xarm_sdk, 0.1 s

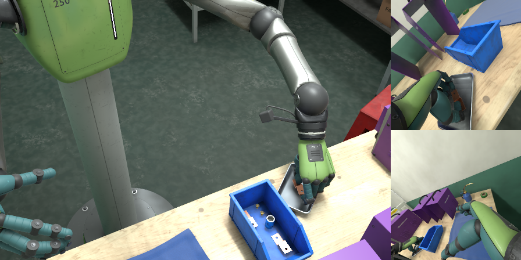R 549 -275 291, 21 89 -41, 97 -25 -4, 96, tips 15 -12 123, 21 106 124, 4 106 125, -13 107 122, -28 104 102. L 648 223 4, 3 -3 -100, -83 55 -4, 19, tips 16 -23 106, 17 -71 108, 6 -44 72, -9 -40 62, -21 -38 56. Camera 945 -321 794, -55 43 -71, 61 79 0
right.set_servo_cartesian([548.6, -275.0, 290.6, -175.1, -65.6, 71.1])
right.set_gripper_position(850)
right.move_thumb(14.9, -12.0, 123.1)
right.move_index(21.1, 105.6, 124.2)
right.move_middle(3.9, 106.3, 125.3)
right.move_ring(-12.6, 106.7, 121.6)
right.move_little(-28.2, 104.3, 102.2)
left.set_servo_cartesian([647.7, 223.4, 3.9, -177.5, -0.4, -123.4])
left.set_gripper_position(172)
left.move_thumb(16.2, -23.2, 106.1)
left.move_index(16.7, -71.3, 107.6)
left.move_middle(6.1, -43.9, 72.4)
left.move_ring(-9.5, -39.8, 62.0)
left.move_little(-21.0, -38.4, 56.4)

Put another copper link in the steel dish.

right.set_servo_cartesian([548.6, -275.1, 290.6, -175.1, -65.5, 71.1])
left.set_gripper_position(175)
left.move_thumb(15.8, -23.7, 106.1)
left.move_index(16.3, -71.5, 107.6)
left.move_middle(6.1, -43.9, 73.5)
left.move_ring(-9.6, -39.3, 63.7)
left.move_little(-21.1, -38.7, 58.0)
